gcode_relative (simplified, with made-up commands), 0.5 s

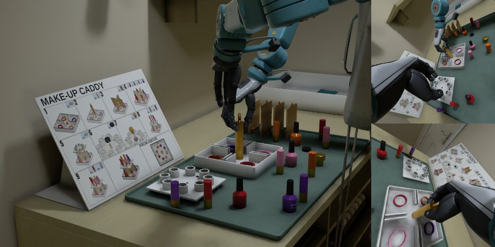R 457 1 122, 1 1 -100, 64 77 1, 16, tips 15 30 124, 24 61 125, 6 61 125. L 356 259 258, 0 0 -100, -71 71 0, 35, tips 15 -22 124, 24 -72 125, 6 -72 125. Base. Camera -208 1301 562, 52 -80 -28, -84 -54 -2

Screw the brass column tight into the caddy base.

T1 G91 G1 X0.6 Y-0.2 Z-0.8 A0.0 B0.0 C-57.0 S1.5
T2 G91 G1 X0.0 Y0.0 Z0.0 A0.0 B0.0 C0.0 S35.2
